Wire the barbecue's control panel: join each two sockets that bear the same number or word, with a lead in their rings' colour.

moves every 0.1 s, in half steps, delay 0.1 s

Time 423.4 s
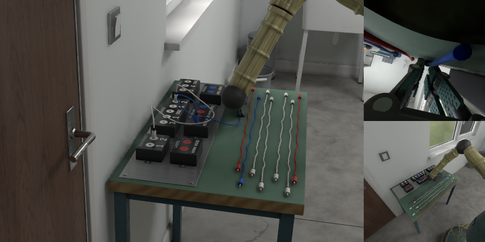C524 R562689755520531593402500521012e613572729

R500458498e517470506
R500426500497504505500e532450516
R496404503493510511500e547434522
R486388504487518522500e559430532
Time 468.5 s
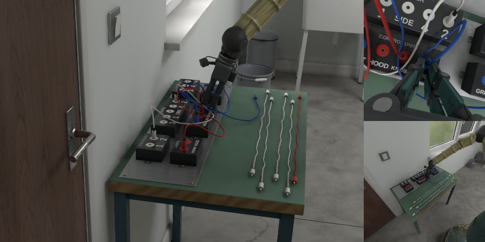C524 R532679713470595506520500598012e636549746

hold
hold
hold
hold
R504482499
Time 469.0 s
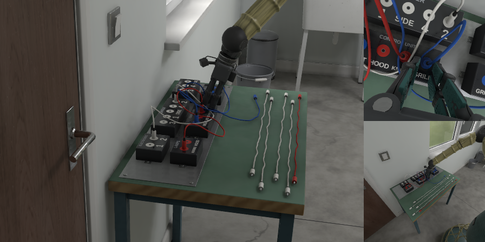C524 R532679713470595506520500598028e636549746

R510462499e521484509
R516438496e534474514
R520422495502500500500e542468514
R522414495505496493500
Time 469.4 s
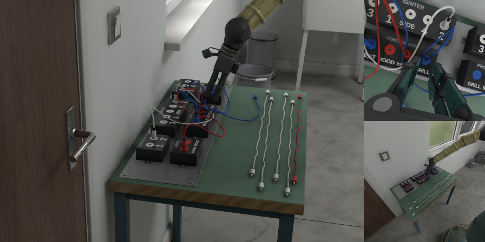C524 R535667712469595507520500598028e643544748

R522416499508488487500
R523430507515480480500
R527450519523474473500
R528470528524470468500e495500493
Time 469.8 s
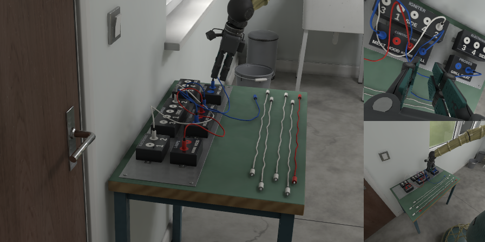C524 R540652714481597514506487599028e649539748

R529488536526470466500e487506492
R532496544528470466500
R536496546528468466500
R538494545528468466500
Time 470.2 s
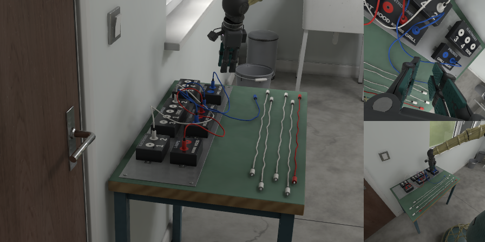C524 R548649723500595530478471593028e647539746

R538494545528468466500
R537496547528468466500e491496481
R539496547528468466500
R541496547528468466500
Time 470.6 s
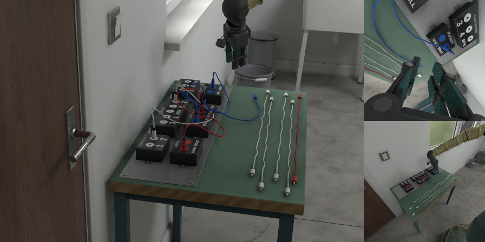C524 R556648733513586550448463577028e646538742

R538494545528468466500
R538496545528470466500e495492478
R538498545528470466500
R538500545526468466500
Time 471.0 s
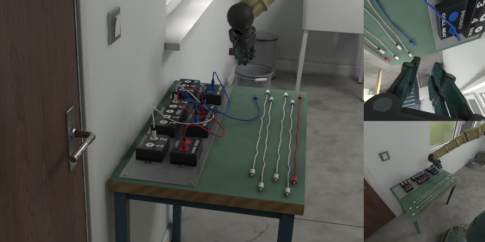C524 R564647743518570569424466555028e645536738

R538500541526468468500
R538510539528468468500e491494477
R536524540528468466500e483502476
R533546538526468466500e470512472
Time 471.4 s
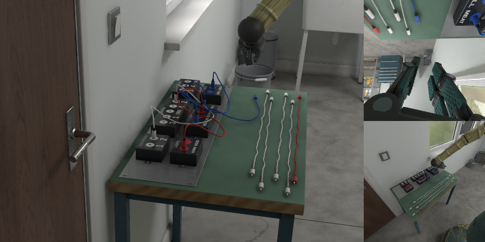C524 R572649753514551585406479528028e644534733

R530562530526470468500e455526468
R523578521525472472500e441542466
R512590513519476477500e433554467
R505590505512486484500e434560475
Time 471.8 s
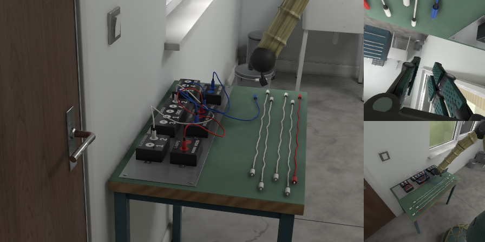C524 R577666758504533594400496505028e632542726

R502580500505494491500e444558485
R500560498502496498500e463544495
R500540498500498500500e478530499
R502518498
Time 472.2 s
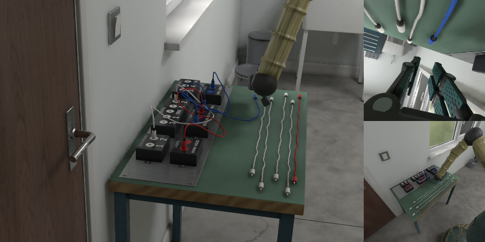C524 R577679758502530595400500502028e623553724

hold
hold
R500500500
hold
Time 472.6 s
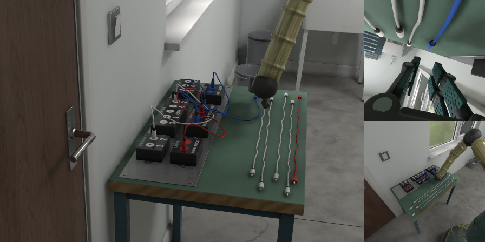C524 R577680758502531595400500502028e622553724

hold
R502504500500502500492
R502512502
R500520502
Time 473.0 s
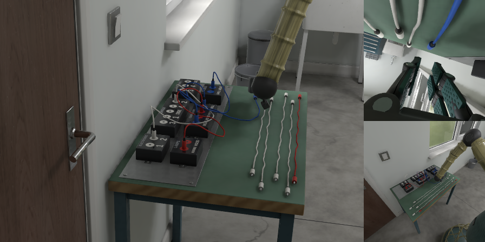C524 R578681758503531595400500503020e622554724

R500526502500502500500
R500528500e482528502
R500530500e484526504
R502524500e488518502
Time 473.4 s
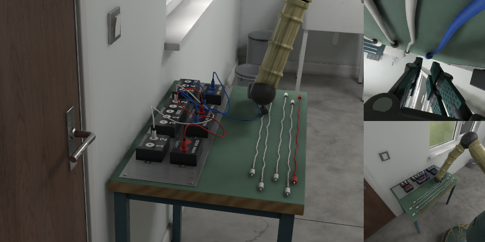C524 R577688758504531595400500504020e618559724

R502514498e492512499
R500506498
hold
hold
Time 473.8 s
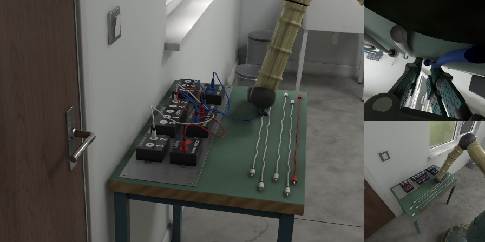C524 R578689758504531595400500504020e617561724

R500502500500500500480
hold
hold
hold
